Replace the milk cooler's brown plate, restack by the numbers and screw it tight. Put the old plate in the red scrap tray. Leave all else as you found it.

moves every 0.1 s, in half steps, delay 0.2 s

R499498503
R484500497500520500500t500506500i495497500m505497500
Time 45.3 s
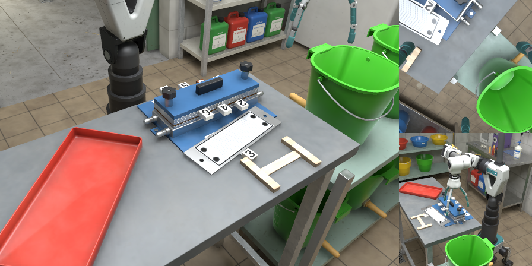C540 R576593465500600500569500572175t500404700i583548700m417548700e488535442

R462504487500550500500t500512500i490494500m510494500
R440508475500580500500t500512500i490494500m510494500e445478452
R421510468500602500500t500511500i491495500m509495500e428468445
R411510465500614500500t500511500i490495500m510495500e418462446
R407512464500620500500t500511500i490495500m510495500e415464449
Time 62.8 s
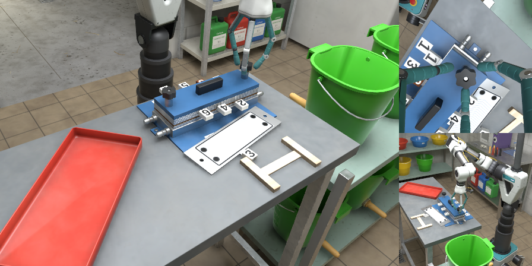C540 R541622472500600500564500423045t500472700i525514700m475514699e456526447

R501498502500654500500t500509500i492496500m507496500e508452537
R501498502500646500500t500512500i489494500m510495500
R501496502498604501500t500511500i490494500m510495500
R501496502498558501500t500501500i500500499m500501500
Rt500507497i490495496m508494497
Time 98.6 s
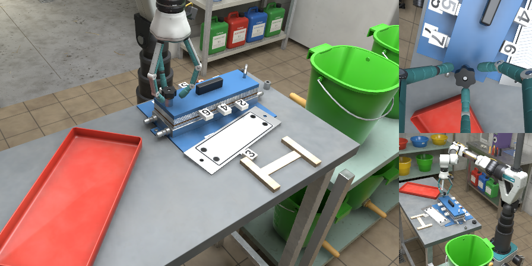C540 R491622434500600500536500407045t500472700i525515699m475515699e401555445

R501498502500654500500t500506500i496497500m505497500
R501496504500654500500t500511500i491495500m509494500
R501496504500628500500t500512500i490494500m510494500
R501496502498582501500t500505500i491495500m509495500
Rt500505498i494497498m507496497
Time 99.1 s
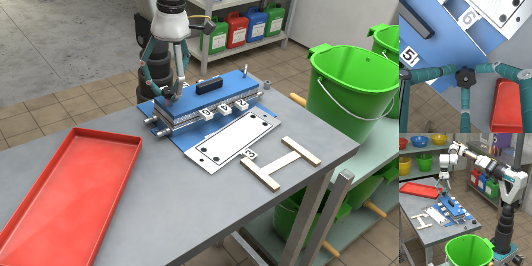C540 R492622434500600501434500425031t500480700i519511699m480511700e401554445

Rt500518493i478489491m522485490
R501498504500504500500t500530487i464482482m536477481
Rt500531487i463481481m537476480
Rt500523491i471486487m529480486
R499496503500492500500t500520493i473487489m526481488
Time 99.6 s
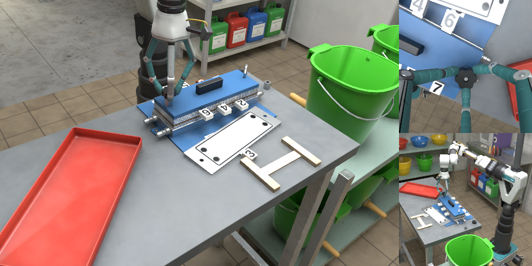C540 R492623434500600500417500444024t500483698i517509699m483511699e401554445

R499496503500454500500t500518494i476489490m523482489e494502502
R499496503500410500500t500516495i478490492m521484491
R499496504500378500500t500515495i481490492m520486491
R497496505500362500500m522487491e494512500
R497496503499358498500i483489493
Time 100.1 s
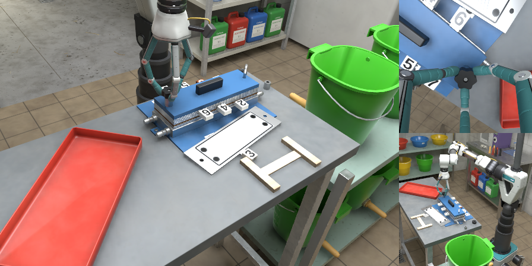C540 R492623433500600500437500422025t500483699i515510699m481509699e401554445

R497496503500356500500t500517494i481488492m524487490e494506502
R497496503500356500500t500519494i479488491m526486489
R499496503500354500500i478488490m526485489
R498496501500354500500i478488491e494510500
R498496501500354500500m525485490
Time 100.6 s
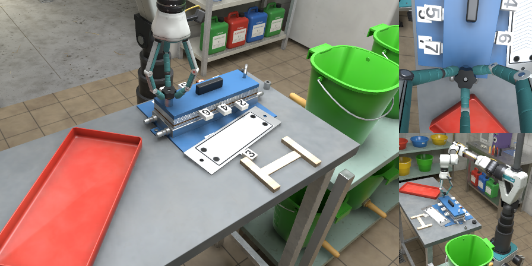C540 R491623434500600500532500405025t500482699i516509699m482510699e401555445

R500496500500356500500
R499496498500356500500e500504500
R499496498500356500500
R501496497500354500500
R502496499500354500500
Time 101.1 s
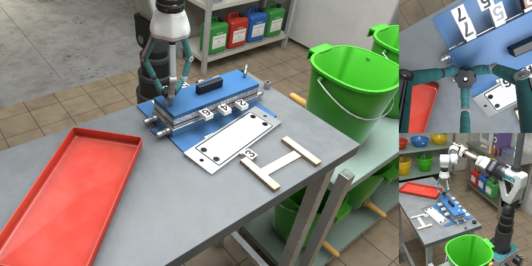C540 R491622434500600500597500478025t500482699i516509699m482510699e400556444

R502496499499356498500e500504500
R502496499499356498500
R504496499499356498500
R504496501499354498500
R504496501500354500500e499506498
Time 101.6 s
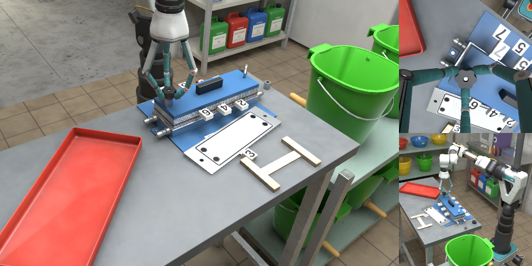C540 R491622433500600501570500572025t500482699i516509699m482510699e400557444

R504496501500356500500
R505496503498356501500
R505496503499356498500e498504501
R505496503499354498500t500517494m523484490
R504496505499354498500
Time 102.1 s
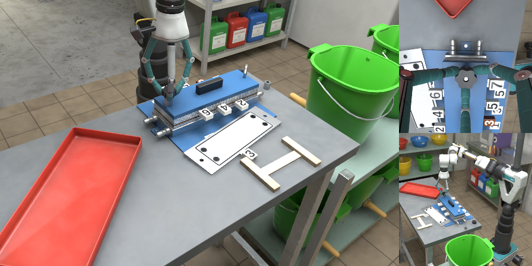C540 R491622433499600500475500597025t500483699i516510699m482510699e401558444

R504496505500362500500t500513496i483490493m518488493
R504496505500402500500t500504499i494496498m506496498
Rt500499500i501500500m500501500
R502496506500488500500i501500500m499501500e497496503
R501496504499514498500t500498500i502500500m499501500
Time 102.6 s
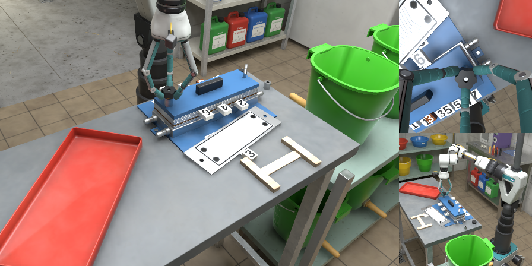C540 R491622433500600500409499541026t500482699i517511699m481511699e401559443

R501496504500560500500t500498500i501500500m498501500
R499496503500602500500t500494500i504502500m496502500
R499498503500636500500t500492500i506504500m495503500e492502502
R499498503500648500500t500493501i506503500
R499498503500654500500i503501500m498501500
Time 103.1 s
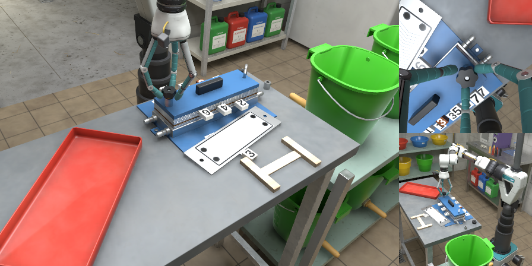C540 R492622433500600500426500568036t500477699i521512699m478513699e401558444

R499498503500654500500e495498504
R499498503500654500500
R499496503500654500500
R499496504500654500500e499496503
R499498504501656502500
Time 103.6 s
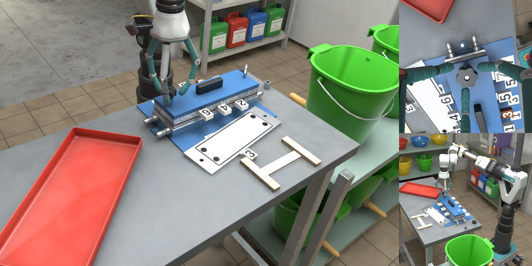C540 R491622433500600500525500597045t500471700i525514699m475514699e401558444

R499498504501656502500
R499498504500656500500
R499496504500654500500e497496503
R499498504500654500500
R499496504500654500500
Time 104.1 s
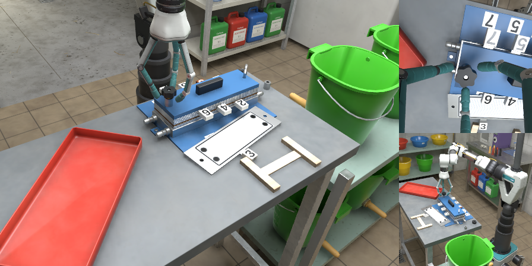C540 R491622433500600500598500522045t500471700i525514699m475514699e401557444

R501498504500654500500e499496503
R501498504500656500500
R501496504500656500500
R501498504500656500500e496500501
R501496504500654500500
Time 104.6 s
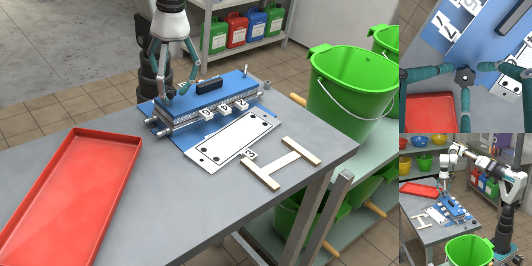C540 R491622434500600500564500423045t500471700i525514699m475514699e401555445

R501498504500654500500e497494503
R501498504498654501500t500503500i498499500m502499500
R501498502498654501500t500509500i493496500m507496500
R501496502500648500500t500512500i490494500m510494500e499496503
R501496502500606500500t500511500i490494500m510494500
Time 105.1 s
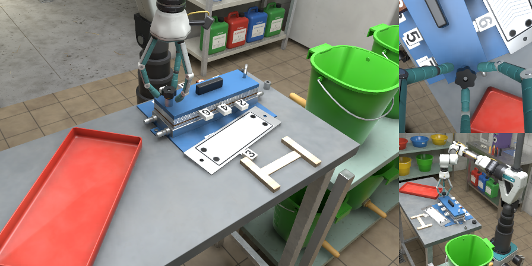C540 R491622434500600500461500408042t500473700i524514699m476514699e401554445

R501496502500560500500t500501500i499500500m501499500
Rt500507497i492496497m509494496
Rt500514494i482492493m518488492
Rt500519492i477488490m524484489
Rt500518493
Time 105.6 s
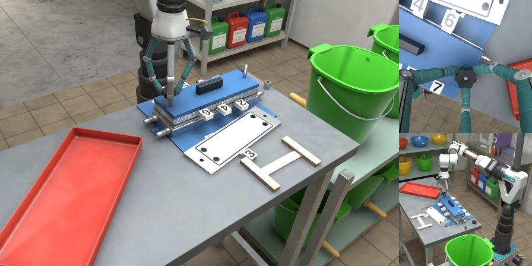C540 R492622433500600500417500444027t500481699i518509699m482511700e401553445

R499496504500476500500
R499496504500432500500
R499496504500392500500
R497496505499366498500e492514500
R497496505499358498500
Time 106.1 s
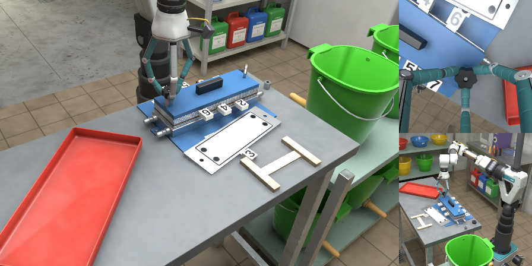C540 R492622434500600500430500429025t500482698i516510698m482510699e401553445

R497496503499356498500
R499496503500356500500e496510499
R499496503500356500500
R499496503500354500500e498504501
R498496501500354500500
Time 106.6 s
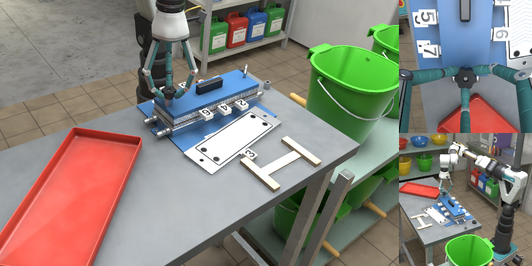C540 R491622434500600500522500402025t500482698i516509698m482510699e400555445

R498494501500354500500
R498494501500356500500e498504501
R500494500500356500500
R500496500498356501500
R500496500498354501500
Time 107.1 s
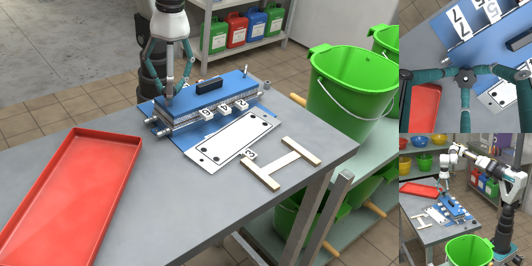C540 R491622434500600501595500468025t500482698i516509698m483510699e400556444

R502496499500354500500e497508499
R502494499500354500500
R503496501500356500500
R503496501499356498500e498504501
R503494501500356500500
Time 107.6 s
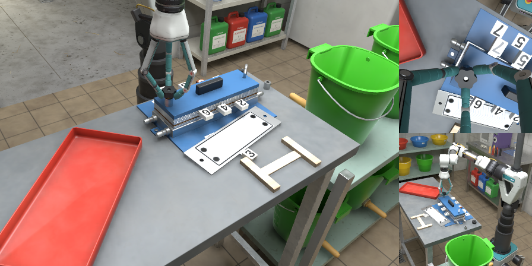C540 R491622433500600500576500564025t500482698i517509698m483510699e400557444

R503494501500356500500
R503496503500354500500
R503496503499354498500e498506501
R503494503499354498500
R504494505500356500500
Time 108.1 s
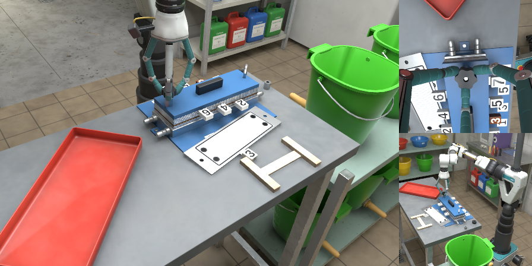C540 R491622433500600500485500599025t500482698i517510698m483510699e401558444

R504496505500356500500
R502496506500380500500t500508498i489494497m512492496e498502501
R502496506499424498500t500499500i499500500m500500501
R501496504499468498500i501500500m499500500
R501496504500500500500t500499500i501501500m499501500
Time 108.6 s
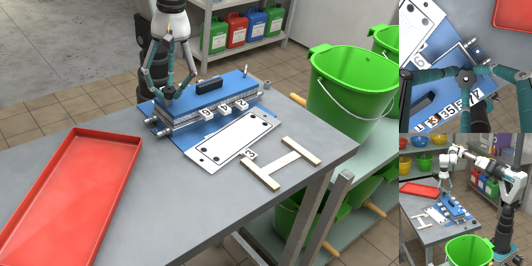C540 R491622433500600501411499545026t500482698i517510699m482510699e401559443

R499498503500534500500t500498499i501500499m498501499
R499498503500578500500t500497500i502500500
R499498503498614501500t500493501i506503500m495503500
R499496503500634500500t500493501e497498503
R499496503500642500500
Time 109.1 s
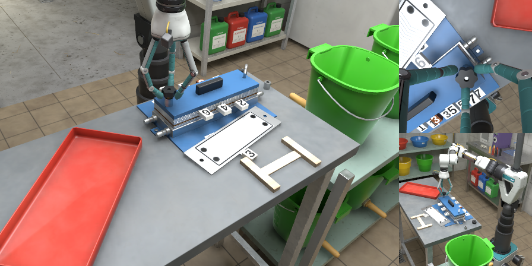C540 R491622433500600500419500559033t500478698i520511699m480512699e401558444

R499496503500644500500t500497500
R499498504500644500500m499500500
R499498504500644500500e497496503
R499498504500644500500
R499496503500644500500
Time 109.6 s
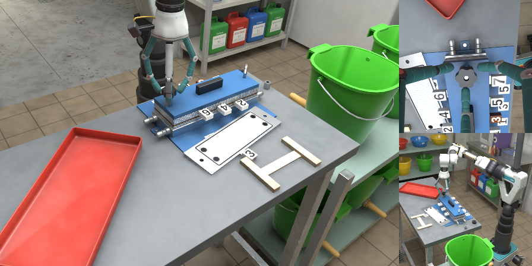C540 R491622433500600500506500600044t500471699i525514699m475514699e401558444

R499498504500644500500
R499498503500644500500e494502502
R499498504500646500500
R499496504500646500500
R499498504500644500500e495494504
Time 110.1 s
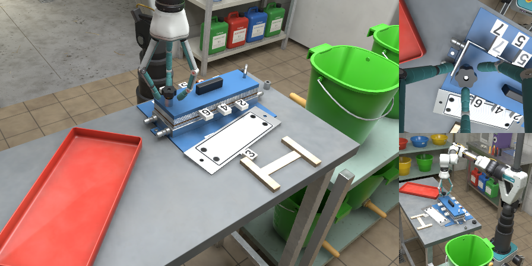C540 R491622433500600500588500547045t500471699i525514699m475514699e400557444

R501498504500644500500
R501496504500644500500
R501496504500644500500
R501496504500644500500e494500502
R501498504500644500500
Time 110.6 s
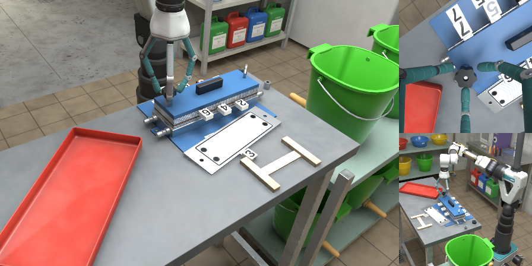C540 R491622434500600500586500449045t500471699i525514699m475514699e400556445

R501496504500646500500
R501498504500646500500e497496503
R501498504500644500500
R501498502500644500500
R501496502500644500500t500504500i496498500m505497500e493494504
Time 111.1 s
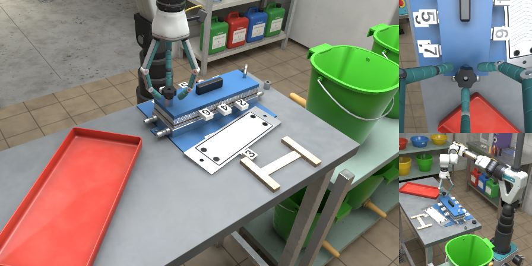C540 R491622434500600500501500400045t500471699i525514699m475514699e401555445

R501498502500644500500t500510500i491495500m509495500
R501496504498620501500t500511500i490494500m510494500
R501498504498578501500t500511500i491494500m509495500
Rt500501499i496498498m505497498
Rt500506497i488495495m512491494
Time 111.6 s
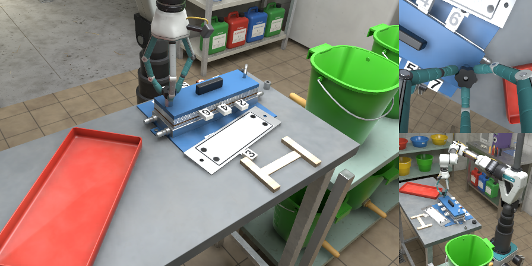C540 R491622434500600500419500441028t500480699i518510700m482511700e401553445

Rt500512494i480491491m520486490
Ri481492493m519487492
R501496504500492500500
R501496504500454500500i481493493
R499494504500410500500i481492493m519487492
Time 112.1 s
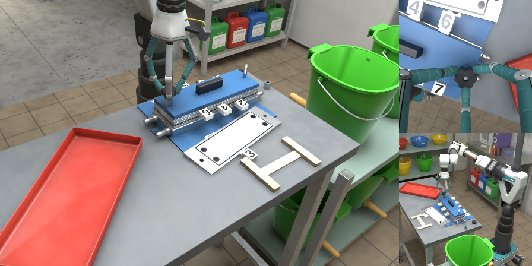C540 R491622434500600500414500449025t500482698i517509698m483511699e401553445

R499494504500376500500t500512496i481491493m520487492e496512499
R499494504500360500500
R499496504500354500500e494510500
R499496504500354500500i482490493m521489492
R497494503500354500500e494506502
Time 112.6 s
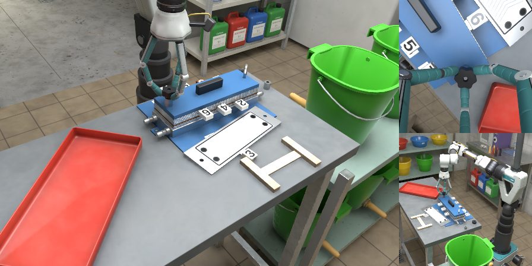C540 R491622434500600500466500406025t500481698i516510698m482509699e401554445

R497496503500354500500
R499496503500352500500
R499496503500352500500t500513496i480490492m522488491e494512500
R498496501500354500500t500514496m523488491
R498494501500354500500
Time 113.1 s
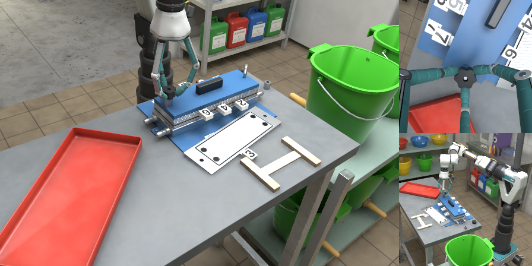C540 R491622434500600500564500423025t500481698i516509698m482509699e400555445

R500496500500354500500e498504501
R500496500500354500500
R500494500500354500500
R500496500500352500500
R503496501500352500500e500502500
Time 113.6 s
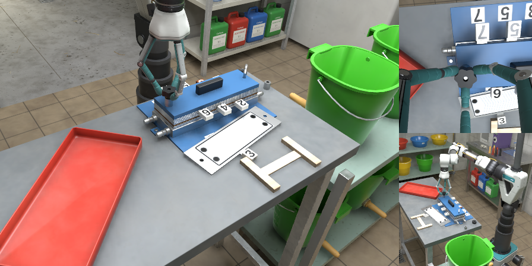C540 R491622434500600500599500515025t500481698i517509698m483510699e400557444

R503496501498352501500
R503494501498354501500
R503494501500354500500
R503496501500354500500e499508498
R503496501500354500500
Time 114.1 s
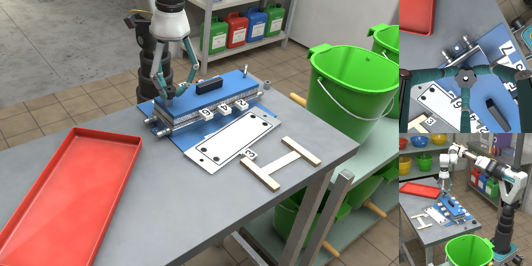C540 R491622433500600500537500593025t500482698i517510698m483510699e400557444

R503494503499354498500
R503496503499354498500e498504501
R503496503500352500500
R503494503498360501500t500510497i484492494m518490493
R501496504500400500500t500503499i495497498m506497498
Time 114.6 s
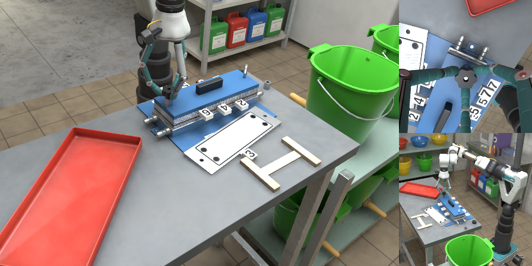C540 R491622433500600501439500579025t500482698i516510698m483510699e401559444

R501496504t500499500i501500500m499500500
R501496504499488498500t500498500i501500500m499500500
R501496504500516500500t500498500i502500500m499501500
R499496504500560500500t500498500i502500500m499501500e495496504
R499496503500602500500t500495500i505502500m495503500
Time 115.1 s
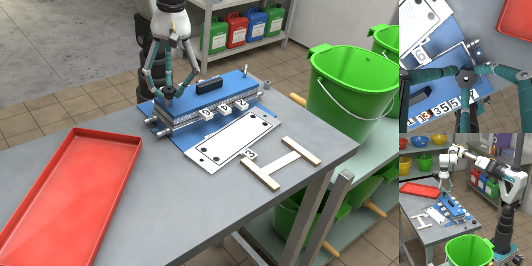C540 R491622433500600500408500539030t500480698i518511699m481511699e401559443

R499498503498636501500t500494501i505503500
R499498503498650501500t500494501
R499498503500654500500t500496501e497498503
R499498503500654500500t500498501i501501501
R499496504500656500500
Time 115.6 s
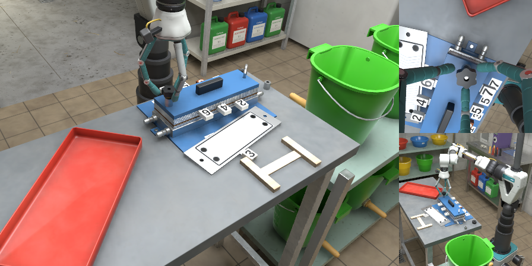C540 R491622433500600500462500592042t500473699i524514699m476514699e401558444

R499498504500656500500e495496504
R499498504500656500500
R499498504500656500500
R499496504500656500500
R499496504500656500500e494502502
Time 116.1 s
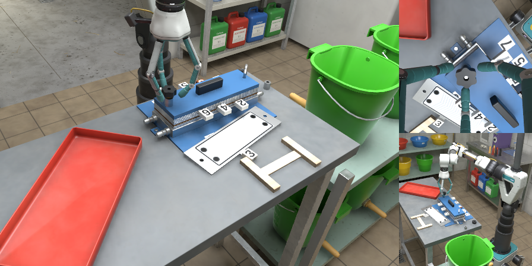C540 R491622433500600500565500576044t500471700i525515700m476514699e400557444

R499496504500656500500
R499498504500656500500e495494504
R501498504500656500500
R501498504500656500500
R501498504500656500500e497496503
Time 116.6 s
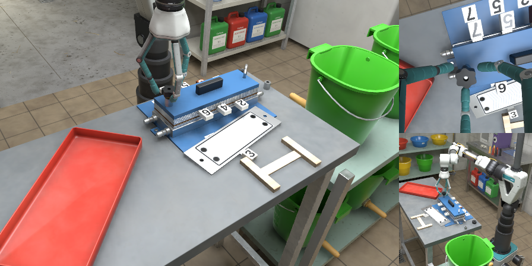C540 R491622434500600500597500477044t500471700i525515700m476514699e400556444

R501496504500656500500
R501496504500656500500
R501496504500656500500
R501498502500656500500e497494503
R501498502500656500500t500503500i497498500m502499500
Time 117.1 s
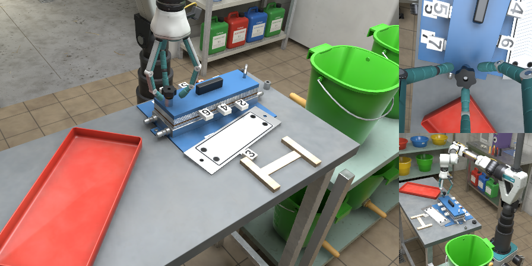C540 R491622434500600500523500403044t500471700i525515700m476514699e401555445

R501496502500656500500t500508500i493495500m507496500
R501498504500648500500t500512500i489494500m510494500
R501498502498606501500t500511500i490494500m510494500
R501498504498560501500t500501499i497498498m502499499
Rt500506496i489494495m510493495
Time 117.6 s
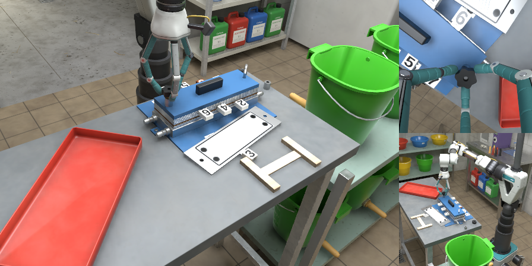C540 R491622434500600501425500434029t500480700i518510700m481511700e401554445

Rt500514494i479490491m519487491
Rt500516494i477489491m521486491
hold
R501494504500474500500t500517494i475488490m523485490e494502502
R499494503500430500500m524484489
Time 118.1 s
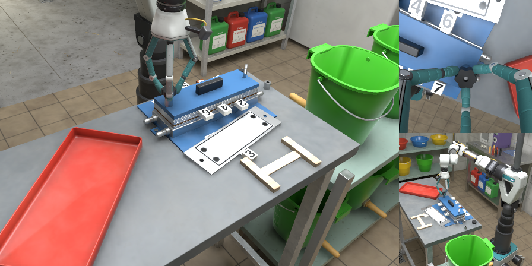C540 R491622434500600500415500447025t500482698i517509699m483511699e401554445

R499494504500388500500i475487489e494504502
R499494504500362500500
R499494504500354500500
R497494503500352500500e492512500
R497494503500352500500
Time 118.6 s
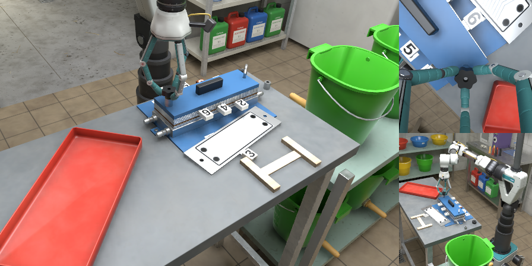C540 R491622434500600500460500408025t500482698i516510699m482509699e401554445

R497494503500350500500
R499494503500350500500e494510500
R498494501500350500500i477487490m526487489
R498494501500350500500e496504501
R498494501500350500500
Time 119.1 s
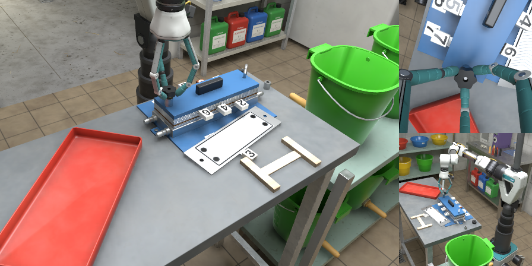C540 R491622434500600500560500420025t500482698i516510698m482509699e400556445

R500494500500350500500
R500494500500350500500e496508499
R500494500500350500500
R502494499500352500500
R503494501500352500500e502502499
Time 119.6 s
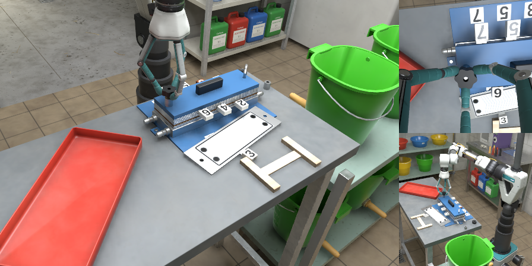C540 R491622434500600500599500513025t500482698i517509699m483510698e400557444

R503494501500352500500
R503494501499350498500
R503494501499350498500e500504500
R503494501499350498500
R503494503498350501500
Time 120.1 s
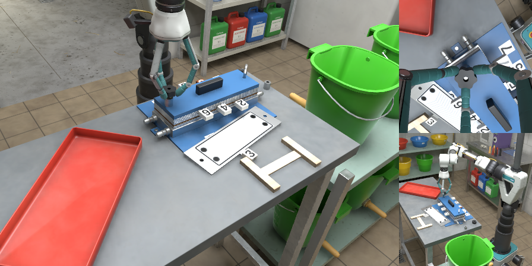C540 R491622433500600501538499593025t500482698i517509699m483510698e401557444

R503494503498350501500
R503494503500350500500t500516495i475487490m525485489e497508499
R503494503500350500500
R502494506499350498500e494504502
R502494506499376498500
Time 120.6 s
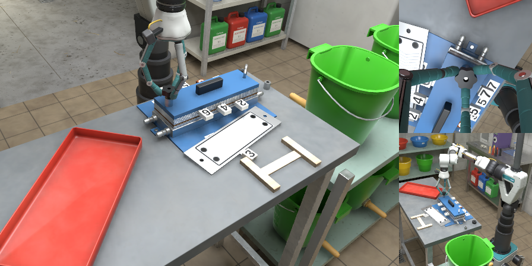C540 R491622433499600500438499578025t500482698i516510699m483510698e401558444

R502492506500422500500
R501494504500464500500
R501494502
hold
hold
